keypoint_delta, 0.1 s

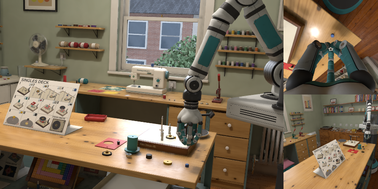R 221 427 1310, 0 100 1, -64 1 -76, 11, tips 0 -13 146, 12 -5 146, 8 11 146, -7 12 146, -13 -4 145. Base. Camera 538, 1 17 98, 100 -5 0

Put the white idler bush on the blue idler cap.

R501527493493501490507501507t500511493i489505493m491489492r506487492l510502494 B500500500
